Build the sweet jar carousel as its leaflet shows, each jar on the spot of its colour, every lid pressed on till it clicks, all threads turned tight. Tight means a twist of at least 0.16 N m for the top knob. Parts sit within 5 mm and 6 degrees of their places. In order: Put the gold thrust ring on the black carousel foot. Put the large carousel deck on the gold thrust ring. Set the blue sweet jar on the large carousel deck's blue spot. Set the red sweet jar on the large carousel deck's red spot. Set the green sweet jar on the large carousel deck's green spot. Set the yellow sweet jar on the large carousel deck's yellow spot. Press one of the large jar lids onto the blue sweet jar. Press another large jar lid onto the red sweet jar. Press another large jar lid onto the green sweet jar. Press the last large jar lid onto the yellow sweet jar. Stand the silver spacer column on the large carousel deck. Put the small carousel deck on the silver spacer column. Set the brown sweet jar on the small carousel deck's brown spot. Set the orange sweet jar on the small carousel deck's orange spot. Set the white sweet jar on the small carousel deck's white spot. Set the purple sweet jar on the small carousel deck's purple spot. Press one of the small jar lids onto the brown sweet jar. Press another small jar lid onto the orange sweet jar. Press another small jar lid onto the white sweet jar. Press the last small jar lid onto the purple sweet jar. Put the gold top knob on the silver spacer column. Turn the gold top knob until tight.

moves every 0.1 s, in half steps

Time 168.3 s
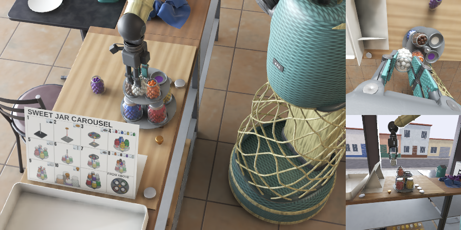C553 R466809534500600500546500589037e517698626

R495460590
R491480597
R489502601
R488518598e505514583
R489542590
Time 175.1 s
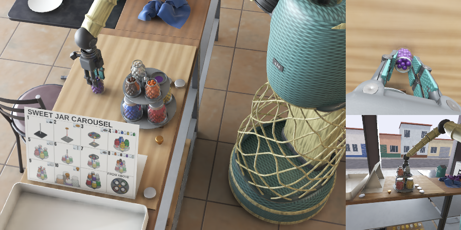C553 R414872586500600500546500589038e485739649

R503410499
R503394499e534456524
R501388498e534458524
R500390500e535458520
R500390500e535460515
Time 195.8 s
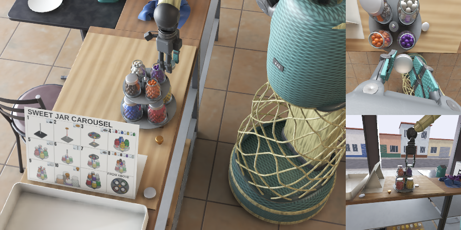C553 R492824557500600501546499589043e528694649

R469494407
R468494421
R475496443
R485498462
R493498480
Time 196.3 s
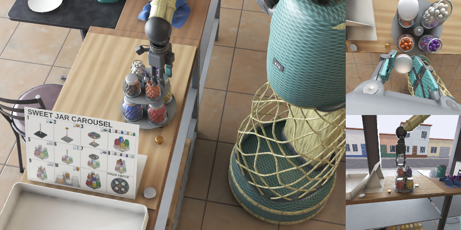C553 R486823541500600500546500589043e521695634

R497498490500500500500
R500500496
hold
hold
hold
hold
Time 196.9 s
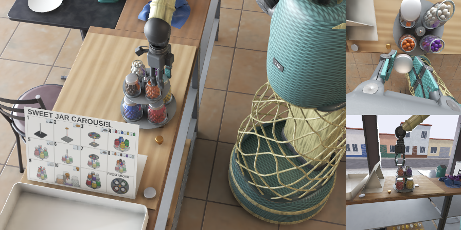C553 R486823541500600500546500589043e521696632

R486502508
R473506515
R465510519
R464510521
R473508515
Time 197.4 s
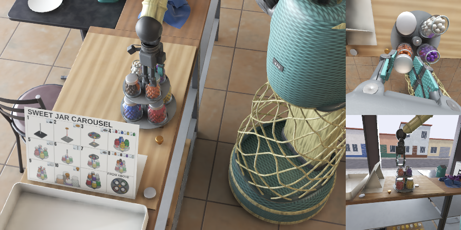C553 R478825545501600500547500589043e518698635

R481506510
R490510505
R497516501
R500520500
R500520500
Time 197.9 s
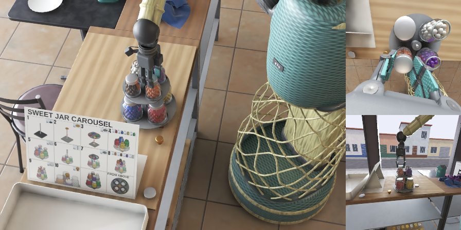C553 R476829546500600500546500589043e516700635

R500520500
R501520498
R500526500
R500528500
R499520502
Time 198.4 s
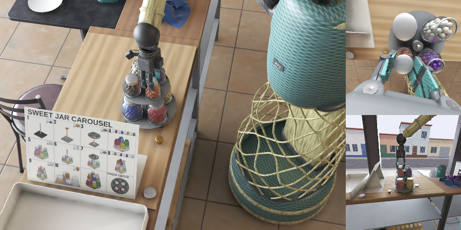C553 R476832545500600500546500589044e514701633

R499518502
hold
hold
hold
hold
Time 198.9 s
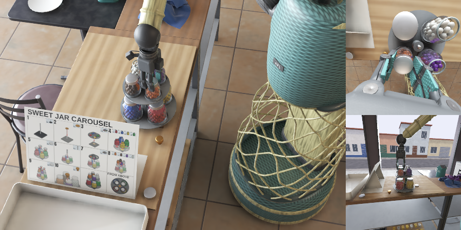C553 R476833546500600500546500589043e514701632

R499500502
R499490502
R500484500
R501480498
hold
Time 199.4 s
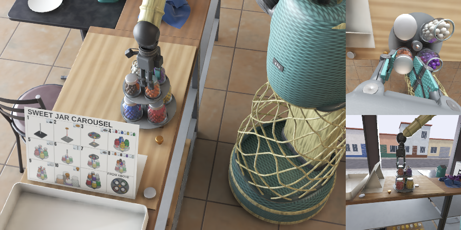C553 R476830546500600500546500589043e515700634

hold
R500498500
hold
R502498501
hold
hold
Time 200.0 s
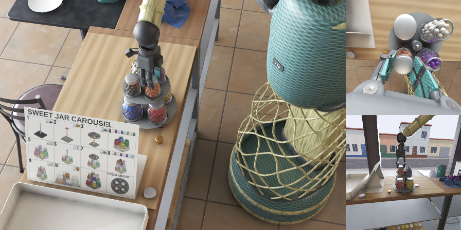C553 R476830546500600500546500589043e515700634

R500490500
R500480500
R503484499
R501494498
hold
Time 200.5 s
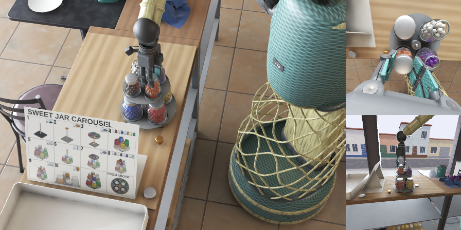C553 R476827546500600500546500589043e516699635

hold
R502498501
hold
hold
hold
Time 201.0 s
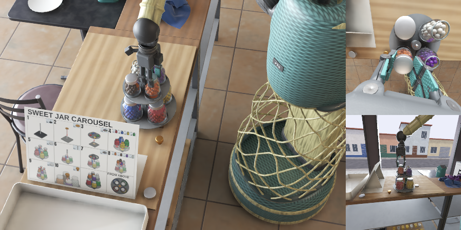C553 R476827546500600500546500589043e516699635

R500506500
R501514498
R501518498
R501518498e489508496
R502516501
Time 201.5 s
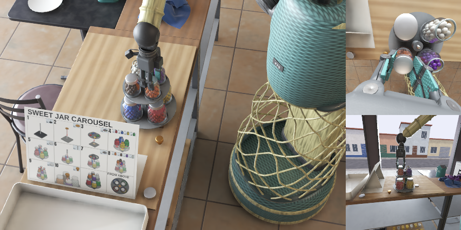C553 R476832546500600500546500589043e514701633

R502516501
R501516498
R501516498
R500518500
R497516501
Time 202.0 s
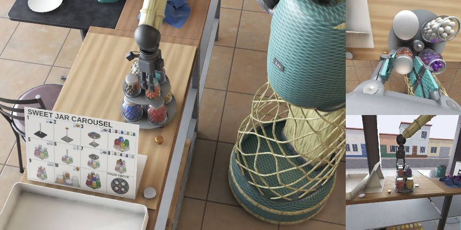C553 R477833545500600500546500589043e513701632

hold
hold
R497504503
R497494503
R499486502
